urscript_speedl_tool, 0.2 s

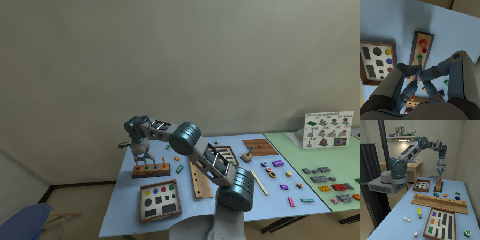R -227 642 449, 0 100 0, 47 0 88, 0, tips 0 -8 157, 21 0 124, 0 9 157, -21 0 125. Base. Camera 1570, 0 61 79, 100 0 0

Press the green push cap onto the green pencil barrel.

speedl(in_tool([0.001, -0.002, 0.032, 0.00, 0.00, 0.00]), a=5)
rq_move(255)
set_thumb([0.000, 0.000, 0.000])
set_index([0.000, 0.000, 0.000])
set_middle([0.000, 0.000, 0.000])
set_ring([0.000, 0.000, 0.000])
set_base([0.000, 0.000, 0.00])
